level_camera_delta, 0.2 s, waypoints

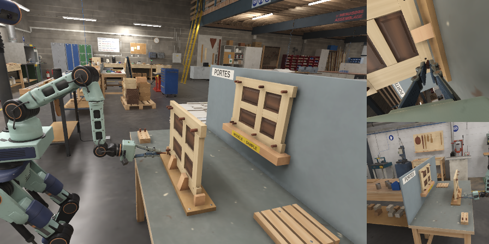R -124 495 1019, 94 17 30, -18 98 0, 12. Base. Camera 564, 1 30 95, 100 -4 0

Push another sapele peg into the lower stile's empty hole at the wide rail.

R508507503500500481488 B499500500
